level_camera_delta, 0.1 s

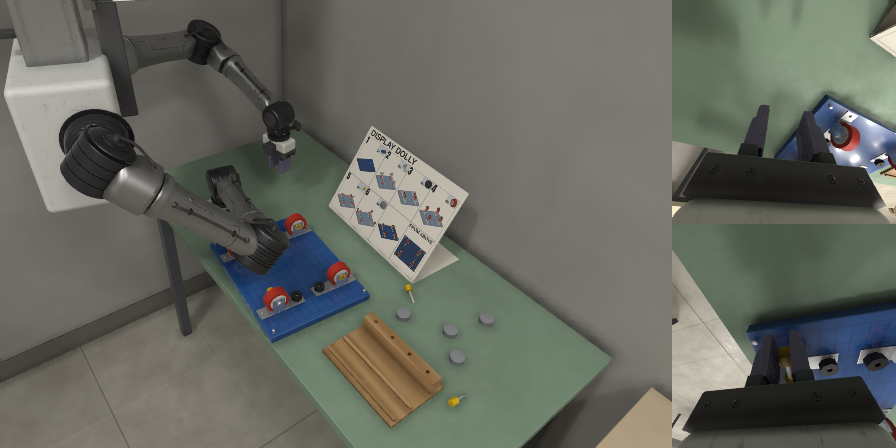R -265 987 1160, -1 100 3, 84 0 54, 17. L -128 903 1379, 0 100 0, 76 0 -65, 36. Base. Camera 1052, 4 63 77, 100 -6 0

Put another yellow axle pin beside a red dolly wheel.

R504500493500500500492 L500500500500500500500 B500500500
